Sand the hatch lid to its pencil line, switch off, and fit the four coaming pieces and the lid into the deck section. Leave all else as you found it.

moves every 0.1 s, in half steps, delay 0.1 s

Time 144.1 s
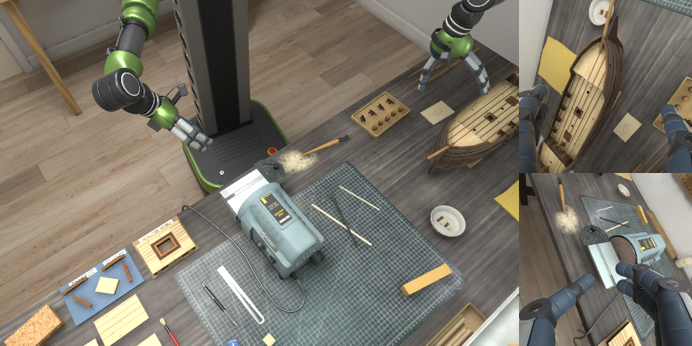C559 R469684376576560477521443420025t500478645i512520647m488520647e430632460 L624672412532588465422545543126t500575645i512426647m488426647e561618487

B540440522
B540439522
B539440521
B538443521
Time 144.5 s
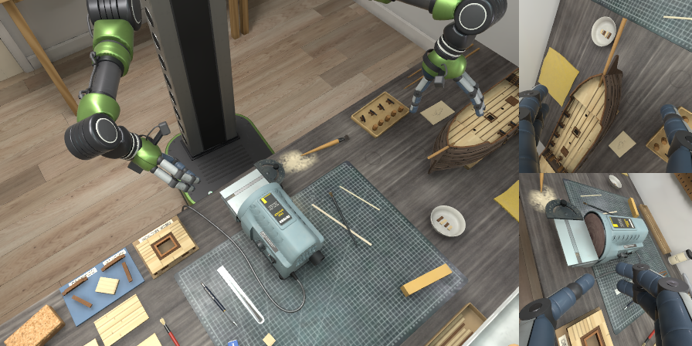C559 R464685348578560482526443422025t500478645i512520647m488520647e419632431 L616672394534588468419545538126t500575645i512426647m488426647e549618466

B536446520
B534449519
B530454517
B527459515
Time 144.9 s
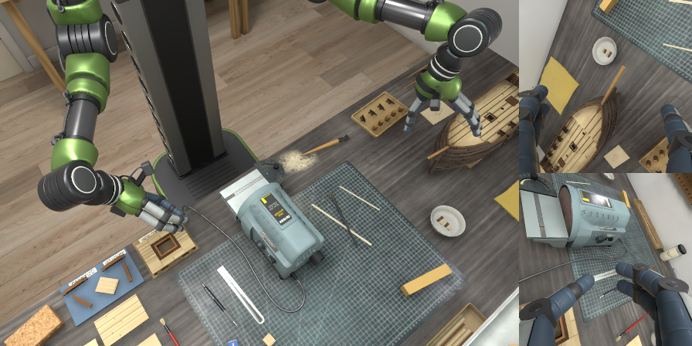C559 R461685325579560486530443423025t500478645i512520647m488520647e412632406 L610672380536588470417545534126t500575645i512426647m488426647e539618447

B523465512
B519471510
B514479508
B509486505
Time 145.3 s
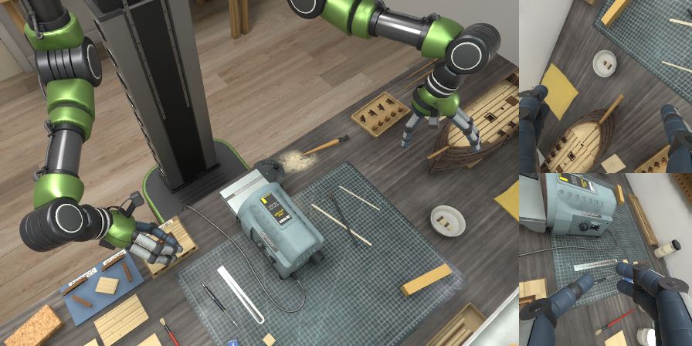C559 R459685312579560489532443424025t500478645i512520647m488520647e408632391 L607672371537588471416545531126t500575645i512426647m488426647e534619436

hold
hold
hold
hold
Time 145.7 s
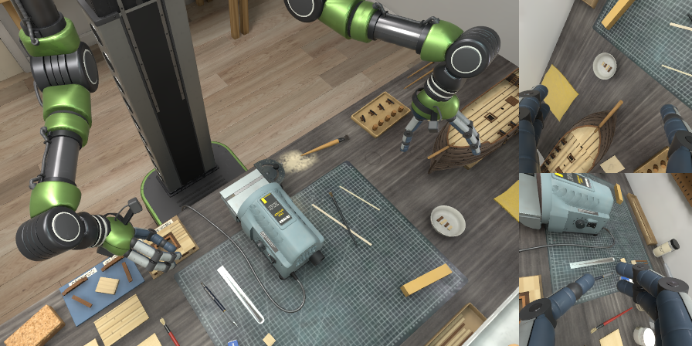C559 R460685311579560489533443425025t500478645i512520647m488520647e407632389 L607671370537588471416545531126t500575645i512426647m488426647e533619435

hold
hold
hold
hold
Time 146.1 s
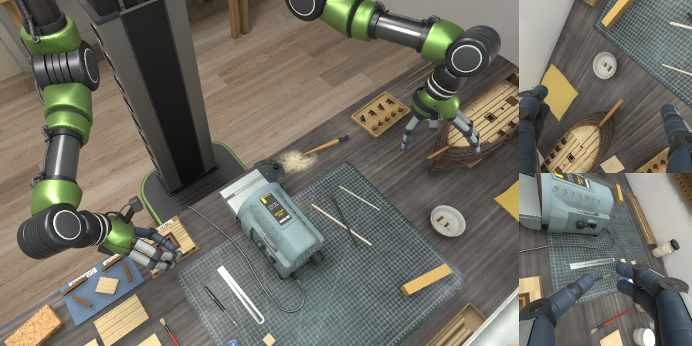C559 R460685310579560489533443425025t500478645i512520647m488520647e407632389 L607672370537588471416545531126t500575645i512426647m488426647e534618435

hold
hold
R516514497
R535534488501500498500
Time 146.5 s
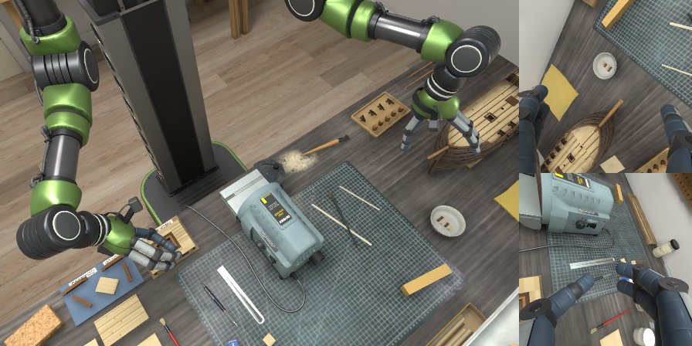C559 R460685311579560489533443425025t500478645i512520647m488520647e408632389 L607672370537588471416545531126t500575645i512426647m488426647e533618435

R565562481
R588584480501498496500
R611604487
R625616498
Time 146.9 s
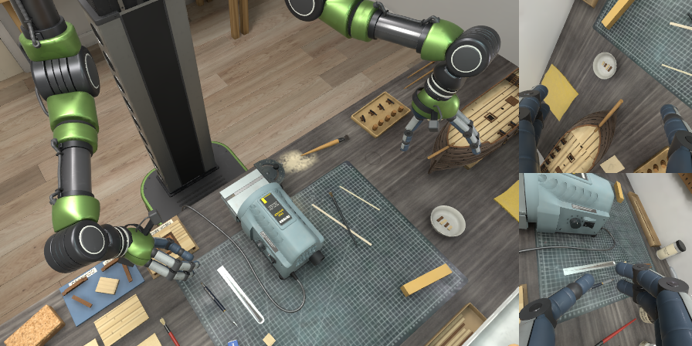C559 R472697307580559490532443424025t500478645i512520647m488520647e411631380 L607672370537588471416545531126t500575645i512426647m488426647e533618435

R627616515
R621608528499500502500
R603592539
R585576544499500504500
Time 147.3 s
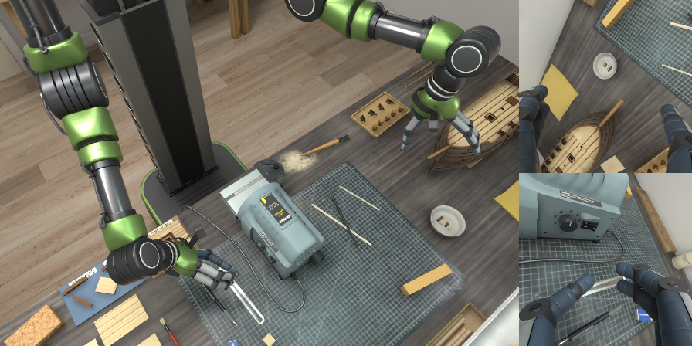C559 R491714310580559490533443424025t500478645i512520647m488520647e420626369 L607672370537588471416545531126t500575645i512426647m488426647e533618435

R563556541
R545540535
R526524525
hold
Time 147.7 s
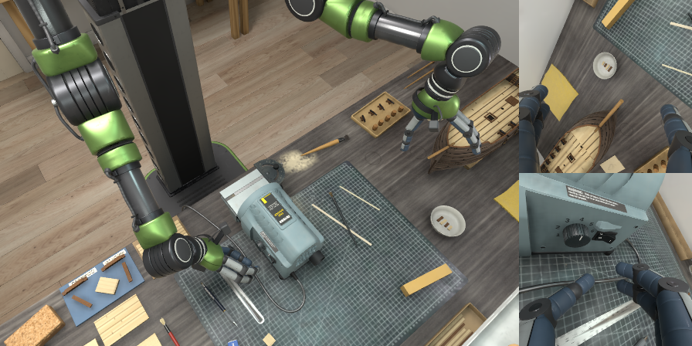C559 R500722315579560490533443425025t500478645i512520647m488520647e427624365 L607672370537588471416545531126t500575645i512426647m488426647e533618435

hold
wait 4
R497496501
hold
R497496501
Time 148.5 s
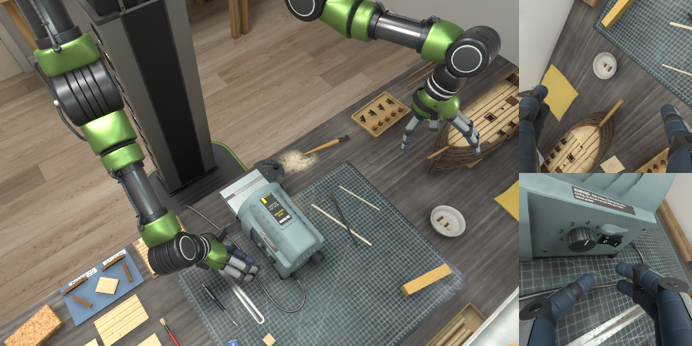C559 R501722316579560490533443425025t500478645i512520647m488520647e427623365 L607672370537588471416545531126t500575645i512426647m488426647e533618435

hold
hold
R513502506
R526506510497502501500
R533506515
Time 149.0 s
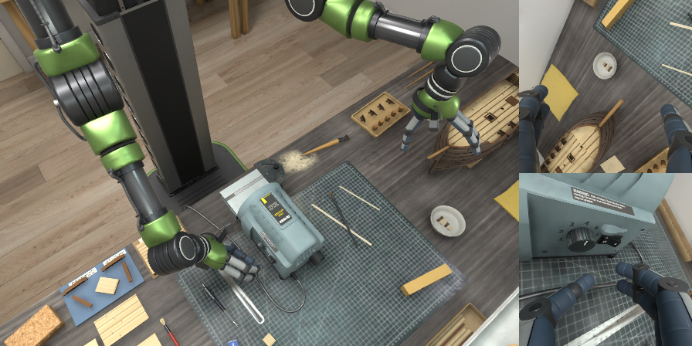C559 R501723316579560490533443425025t500478645i512520647m488520647e428623364 L607672370537588471416545531126t500575645i512426647m488426647e533618435

R530504518
R526502519500500500500
R517500518
R513498512
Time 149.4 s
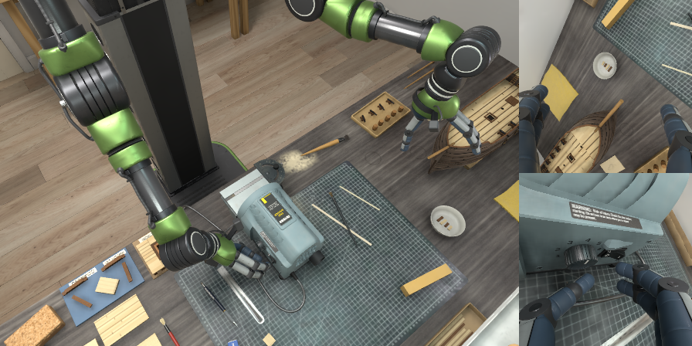C559 R506724318579560489533443425025t500478645i512520647m488520647e431622364 L607672370537588471416545531126t500575645i512426647m488426647e533618435

R504498508
R491496501
R478492495
R462486488
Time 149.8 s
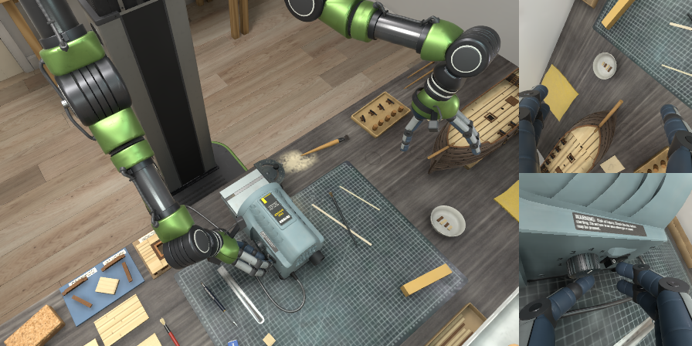C559 R507724319579560489533443425025t500478645i512521647m488520647e430622365 L607672370537588471416545531126t500575645i512426647m488426647e533618435

R454480485
R462482488
hold
hold
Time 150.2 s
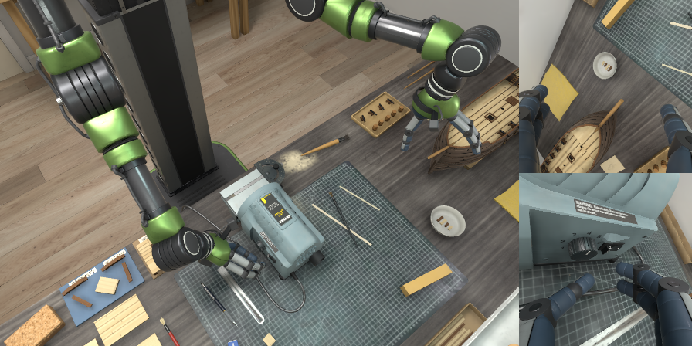C559 R501721317579560489533443425025t500478645i512520647m488520647e426625368 L607672370537588471416545531126t500575645i512426647m488426647e533618435

hold
hold
hold
hold
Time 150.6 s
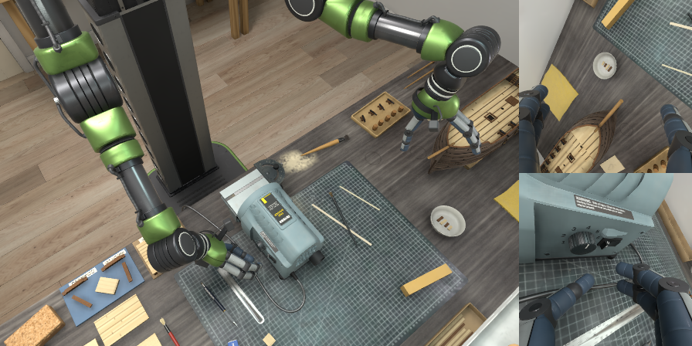C559 R500721317579560489533443425025t500478645i512520647m488520647e426625368 L607672370537588471416545531126t500575645i512426647m488426647e533618435

hold
hold
hold
hold
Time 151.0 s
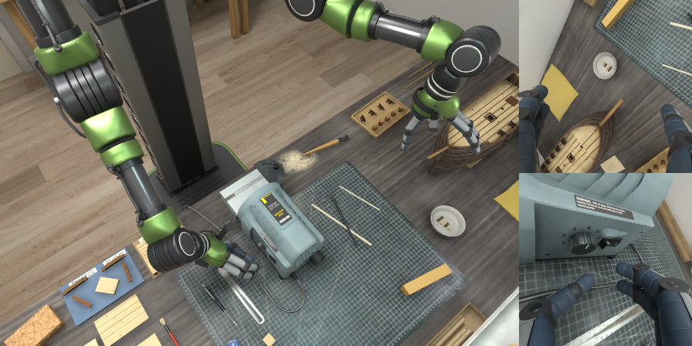C559 R500721317579560489533443425025t500478645i512520647m488520647e425625368 L607672370537588471416545531126t500575645i512426647m488426647e533618435

hold
hold
hold
R496496501497498501500t500499500i500501500m500501500
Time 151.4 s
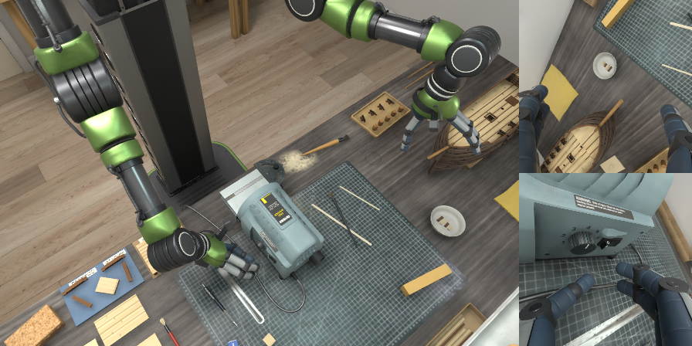C559 R500721317579560489533443425025t500478645i512520647m488520647e426625368 L607672370537588471416545531126t500575645i512426647m488426647e533618435

R480484498487488508500t500493500i500507500m500507500
R458470493474476517500
R430462490457460528500
R403462488446446539500t500498500
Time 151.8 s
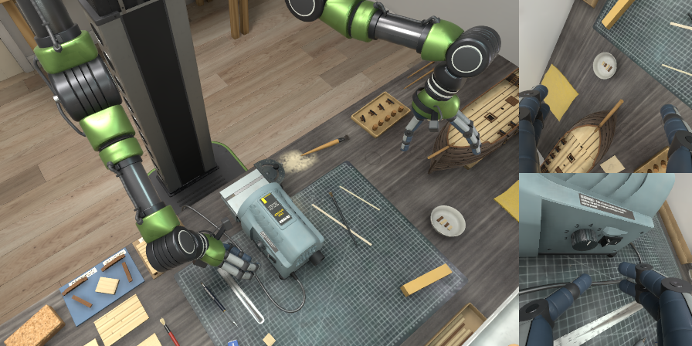C559 R497719316577563490542439432036t500473645i512526647m488526647e422628374 L607672370537588471416545531126t500575645i512426647m488426647e533618435

R383474486439434546500
R369486484439426548500
R363496482441420548500
R359500482444416550500
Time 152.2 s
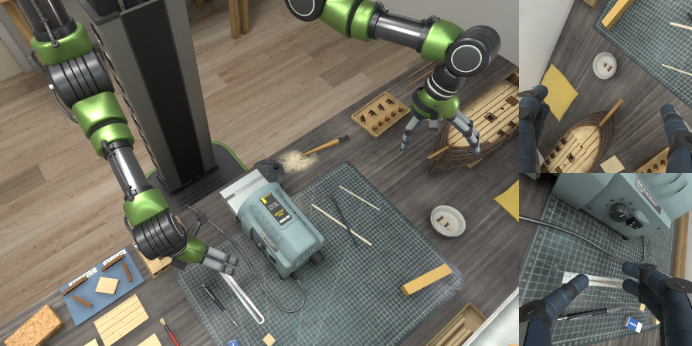C559 R479715314564577493573437472038t500472645i512527647m488527647e415631384 L607672370537588471416545531126t500575645i512426647m488426647e533618435

R359502482449410549500
R358502484453408548500
R358504484458404547500
R358504484462402547500
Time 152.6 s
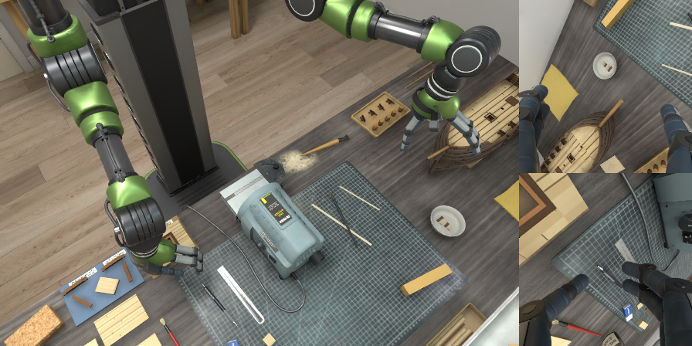C559 R458716311545589496586457526038t500472645i512527647m488527647e409632393 L607672370537588471416545531126t500575645i512426647m488426647e533618435

R358506484468400547500
R357506486473398546500
R358506484480396544500
R360506485484396543500
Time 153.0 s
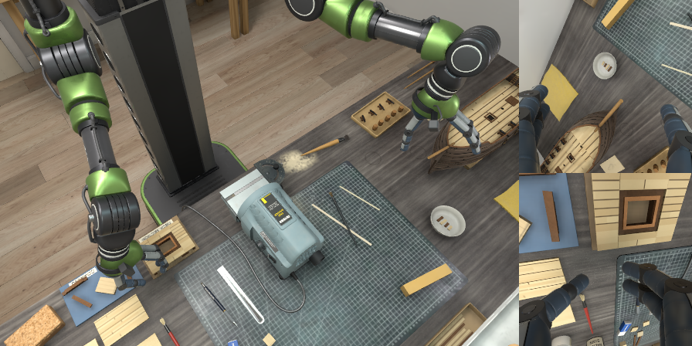C559 R436717309525597499566484573038t500472645i512527647m488527647e406633400 L607672370537588471416545531126t500575645i512426647m488426647e533618435

R375510485490402539500
R391518486494416534500
R415532490497442524500
R433542493
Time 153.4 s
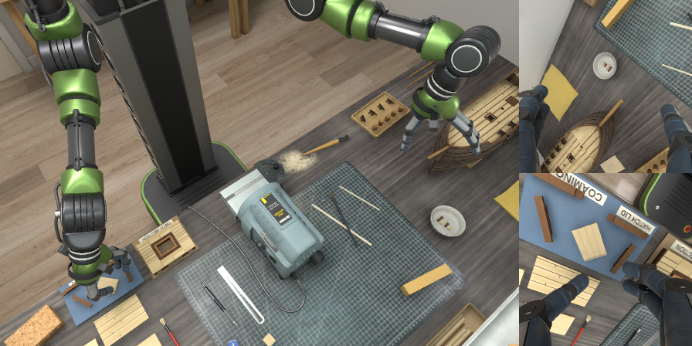C559 R416719306505600502523497597038t500472645i512527647m488527647e405633402 L607672370537588471416545531126t500575645i512426647m488426647e533618435

R458536495
hold
hold
hold
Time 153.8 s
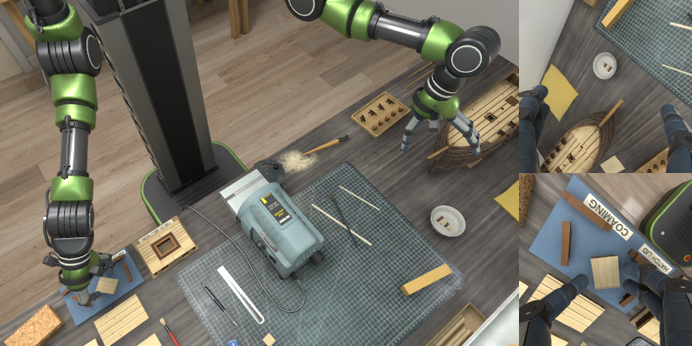C559 R410724305500600502514498599038t500472645i512527647m488527647e406633401 L607672370537588471416545531126t500575645i512426647m488426647e533618435

hold
hold
hold
hold
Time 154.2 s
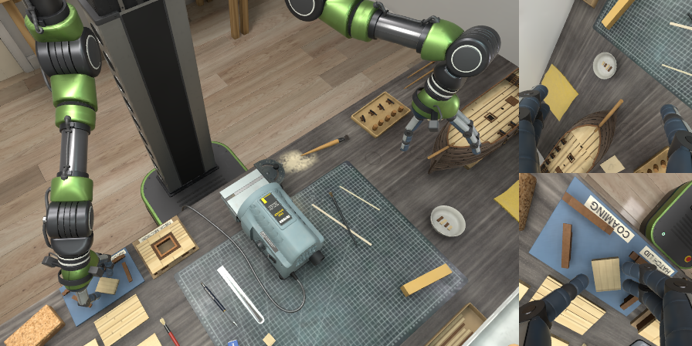C559 R410725306500600502514498599038t500472645i512527647m488527647e406633401 L607672370537588471416545531126t500575645i512426647m488426647e533618435

R499500502
hold
hold
hold
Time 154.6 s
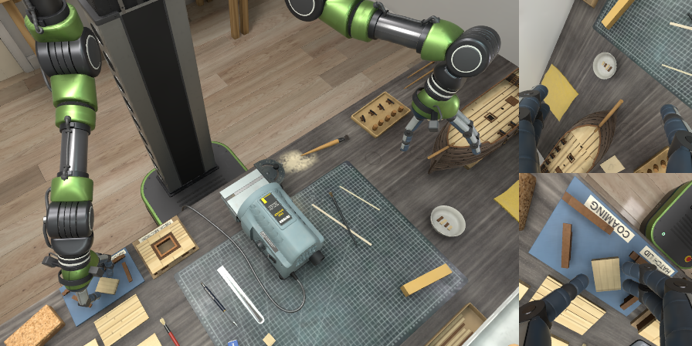C559 R410725306500600502514498599038t500472645i512527647m488527647e406633401 L607672370537588471416545531126t500575645i512426647m488426647e533618435

hold
hold
hold
hold
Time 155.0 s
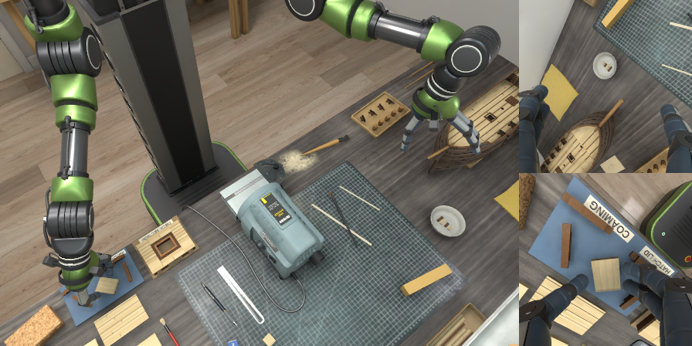C559 R410725306500600502514498599038t500472645i512527647m488527647e406633401 L607672370537588471416545531126t500575645i512426647m488426647e533618435

hold
hold
hold
hold
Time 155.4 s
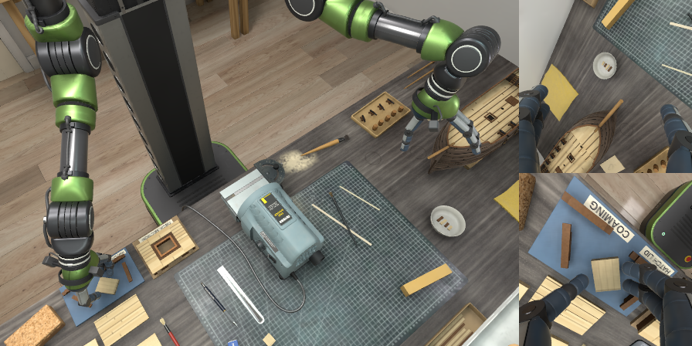C559 R410725306500600502514498599038t500472645i512527647m488527647e406633401 L607672370537588471416545531126t500575645i512426647m488426647e533618435

hold
hold
hold
hold
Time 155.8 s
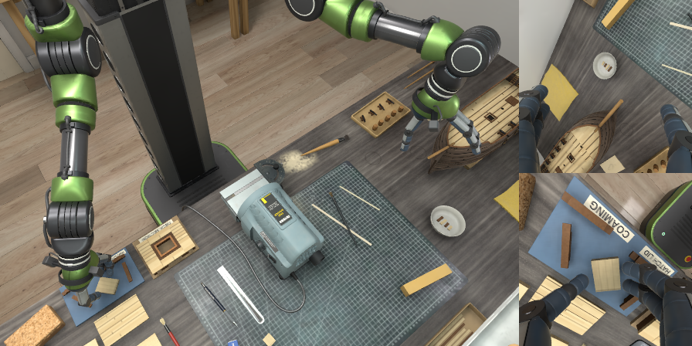C559 R410725306500600502514498599038t500472645i512527647m488527647e406633401 L607672370537588471416545531126t500575645i512426647m488426647e533618435

hold
hold
hold
hold
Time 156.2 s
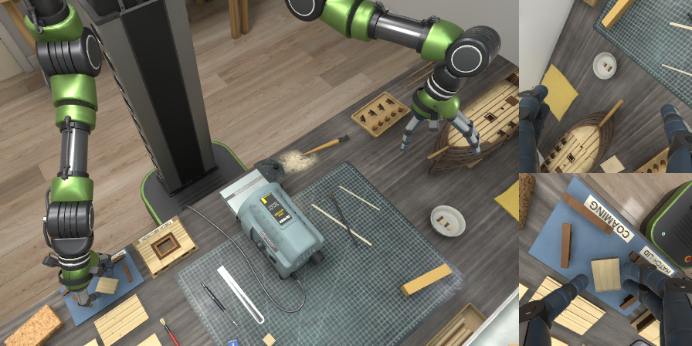C559 R410725306500600502514498599038t500472645i512527647m488527647e406633401 L607672370537588471416545531126t500575645i512426647m488426647e533618435

hold
hold
hold
hold
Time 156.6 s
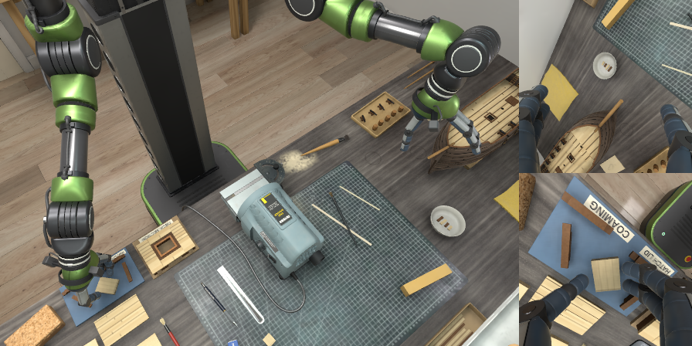C559 R410725306500600502514498599038t500472645i512527647m488527647e406633401 L607672370537588471416545531126t500575645i512426647m488426647e533618435

hold
hold
hold
hold
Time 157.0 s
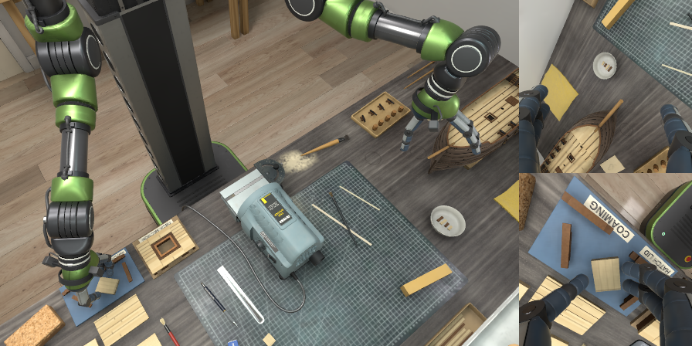C559 R410725306500600502514498599038t500472645i512527647m488527647e406633401 L607672370537588471416545531126t500575645i512426647m488426647e533618435

hold
hold
hold
hold
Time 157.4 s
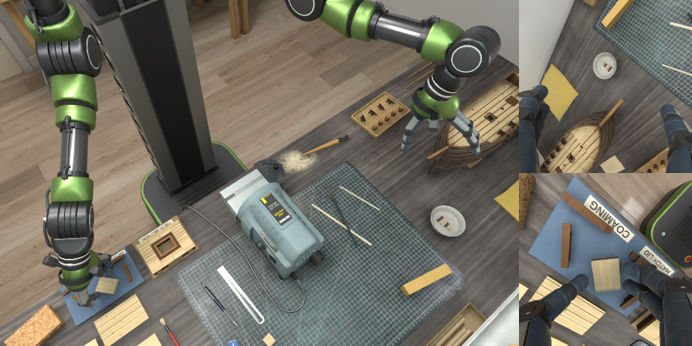C559 R410725306500600502514498599038t500472645i512527647m488527647e406633401 L607672370537588471416545531126t500575645i512426647m488426647e533618435

hold
hold
hold
hold
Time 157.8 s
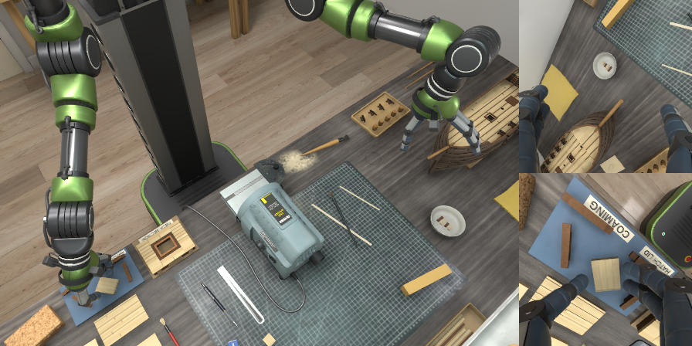C559 R410725306500600502514498599038t500472645i512527647m488527647e406633401 L607672370537588471416545531126t500575645i512426647m488426647e533618435

hold
hold
hold
hold
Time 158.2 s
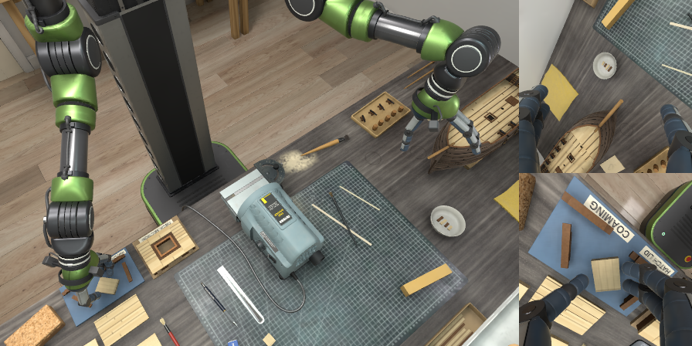C559 R410725306500600502514498599038t500472645i512527647m488527647e406633401 L607672370537588471416545531126t500575645i512426647m488426647e533618435

R499508502500498500500
R499518504
R499524504
R499524504500498500500
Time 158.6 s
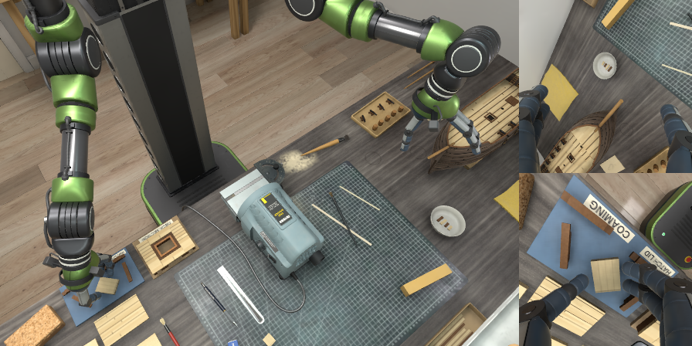C559 R410726306500600502514498599038t500472645i512527647m488527647e406633400 L607672370537588471416545531126t500575645i512426647m488426647e533618435

R499518502
hold
hold
Rt500504500i500496500m500495500
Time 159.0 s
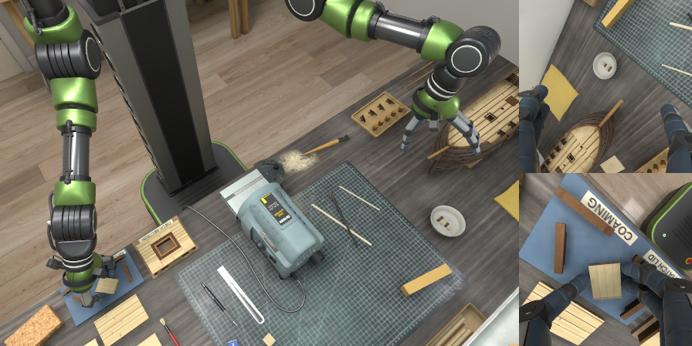C559 R410729306500600502513498599038t500472645i512527647m488527647e406633399 L607672370537588471416545531126t500575645i512426647m488426647e533618435

Rt500505500i500495500
Ri500495500m500495500
Rt500501500i500495500m500499500
Rt500506499i500496499m500495499
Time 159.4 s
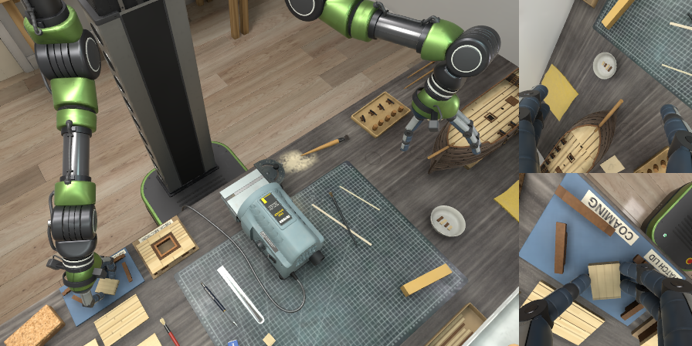C559 R410729306500600502513498599033t500474646i512524647m488524647e406633399 L607672370537588471416545531126t500575645i512426647m488426647e533618435

Rt500517494i500487496m500486496
Rt500528488i500480492m500478492
Rt500529486i500478491m500477491
Rt500522490i500480493m500479492
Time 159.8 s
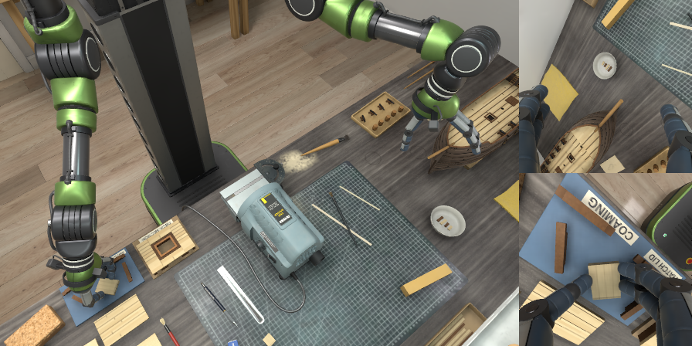C559 R410728306500600501513499599019t500482643i512518645m488518645e406633399 L607672370537588471416545531126t500575645i512426647m488426647e533618435

Rt500520491
Rt500521491 L498498499
Rt500522490i500482493m500481493
hold
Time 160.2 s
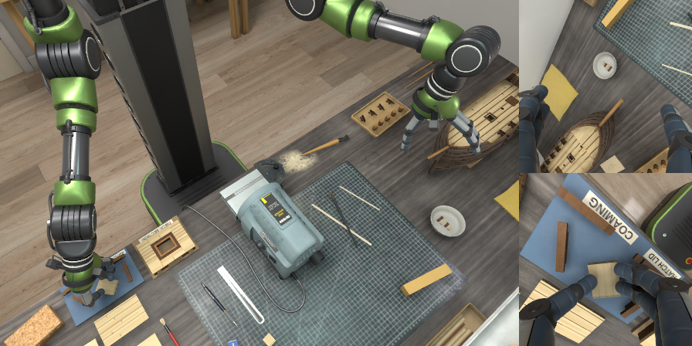C559 R410728306500600502513498599019t500482643i512518645m488518645e406633399 L607672370537588471416545531126t500575645i512426647m488426647e534618435

hold
hold
hold
hold
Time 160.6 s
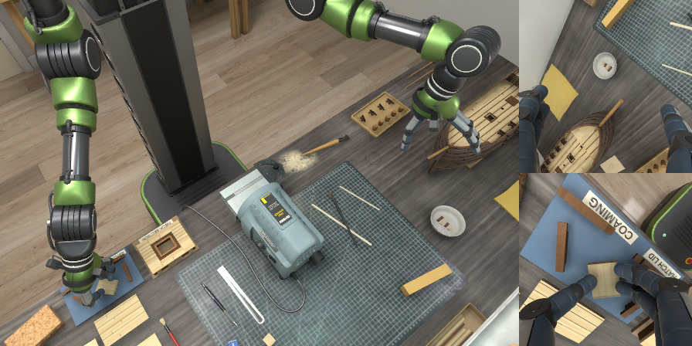C559 R410728306500600502513498599019t500482643i512518645m488518645e406633399 L607672370537588471416545531126t500575645i512426647m488426647e534618435

hold
R504476508
R515450517498502499500
R547432538498512499500
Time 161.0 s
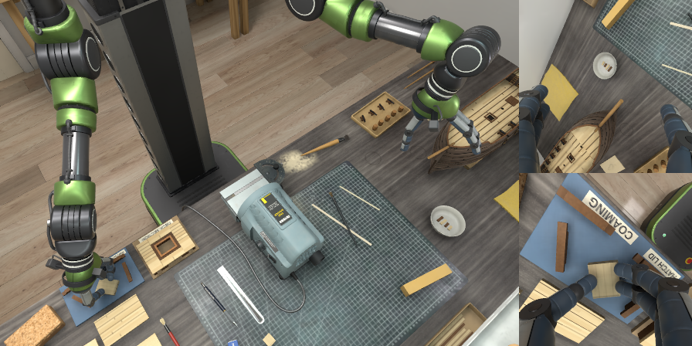C559 R410727306500600502513498599019t500482643i512518645m488518646e406633401 L607672370537588471416545531126t500575645i512426647m488426647e534618435

R580432565501522498500
R609442587501530498500
R624452598500534500500
R633458603500536500500
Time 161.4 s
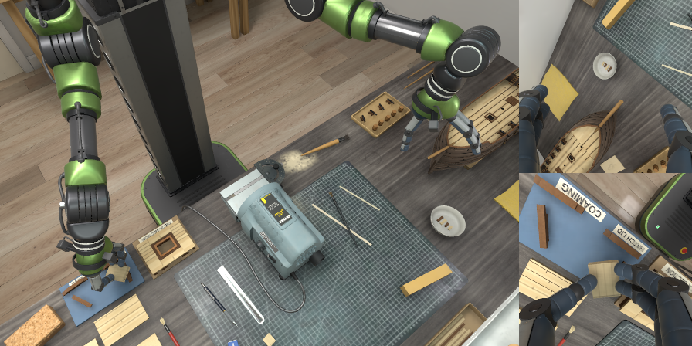C559 R423717316501600502523498597019t500482643i512518645m488518646e402632411 L607672370537588471416545531126t500575645i512426647m488426647e533618435

R635460604500536500500
R637462604501536498500
R637462604501536498500
R638462607501536498500
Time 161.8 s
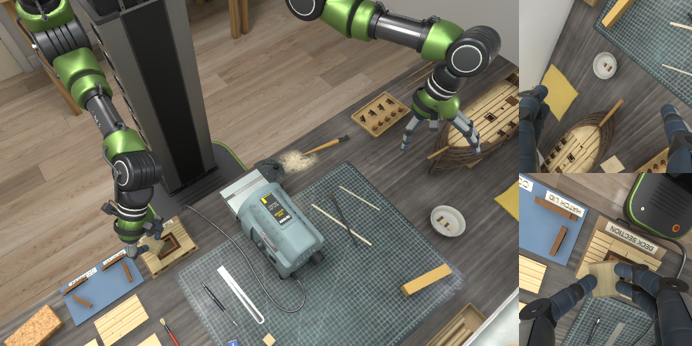C559 R444711331501600501541499591019t500482643i512518645m488518646e396632410 L607672370537588471416545531126t500575645i512426647m488426647e534618435

R640464607501536498500
R643470604503536499500
R646478603503536499500
R651486598504536499500
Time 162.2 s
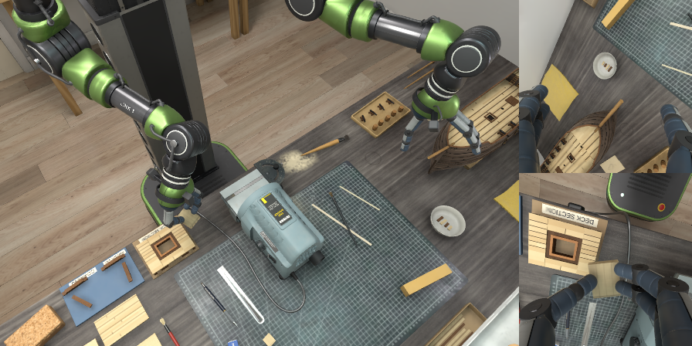C559 R465706347501600500558499581019t500482643i512518645m488518646e402633402 L607672370537588471416545531126t500575645i512426647m488426647e534618435

R653494595504536499500
R652500590504536499500
R645506584504534499500
R624512573503526499500
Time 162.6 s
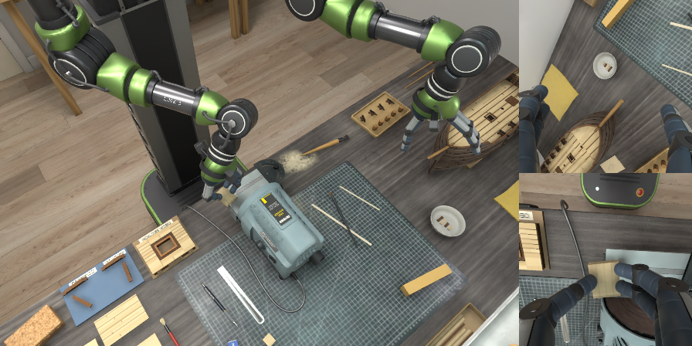C559 R489706361502600500573498569019t500482643i512518645m488518646e421631396 L607672370537588471416545531126t500575645i512426647m488426647e533618435

R597518558503520499500
R559514538
R529508522
R510502509
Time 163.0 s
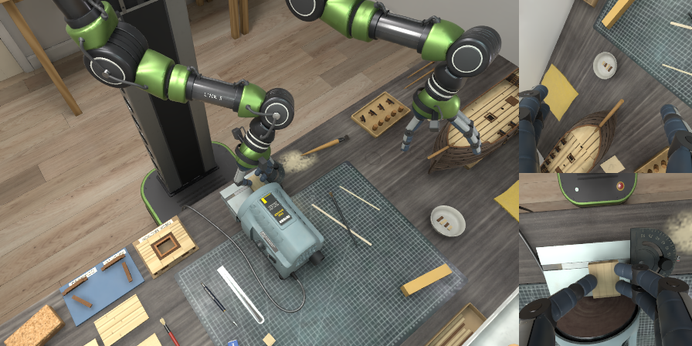C559 R504708370502600501579498561019t500482643i512518645m488518646e435628395 L607672370537588471416545531126t500575645i512426647m488426647e533618435

hold
hold
hold
hold
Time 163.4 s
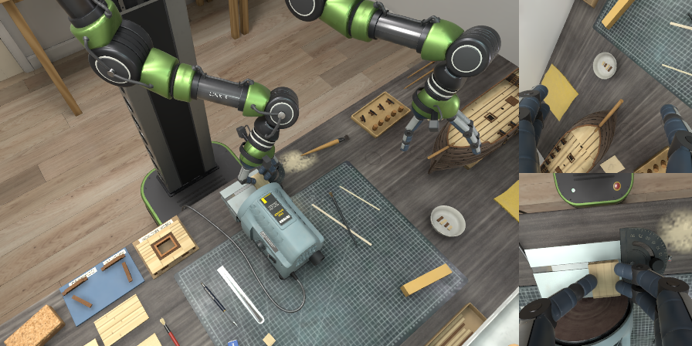C559 R504708371502600501580497560019t500482643i512518645m488518646e435628395 L607672370537588471416545531126t500575645i512426647m488426647e533618435

hold
hold
hold
hold
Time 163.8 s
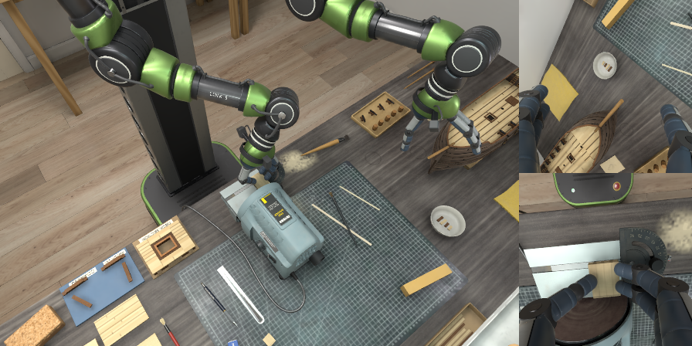C559 R505708371502600501580497560019t500482643i512518645m488518646e435628395 L607672370537588471416545531126t500575645i512426647m488426647e533618435

hold
hold
hold
hold
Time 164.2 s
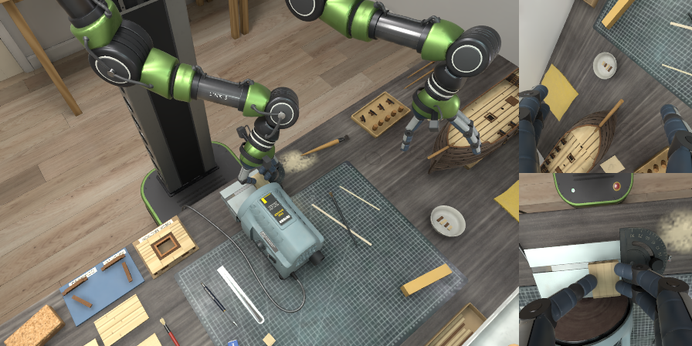C559 R504708371502600501580497560019t500482643i512518645m488518646e435628395 L607672370537588471416545531126t500575645i512426647m488426647e533618435

hold
hold
hold
hold
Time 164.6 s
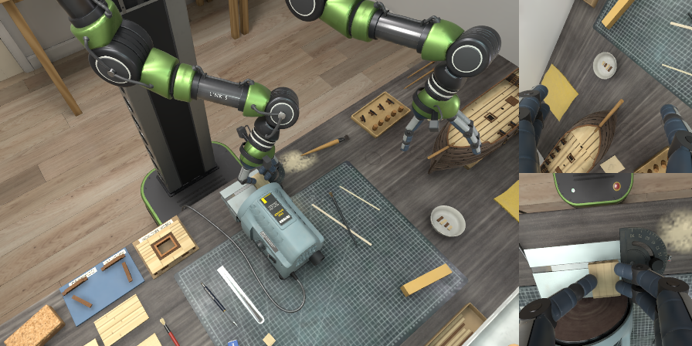C559 R504708371502600501580497560019t500482643i512518645m488518646e435628395 L607672370537588471416545531126t500575645i512426647m488426647e533618435

R502510492
R504518487503500499500
R508518482
R509512484
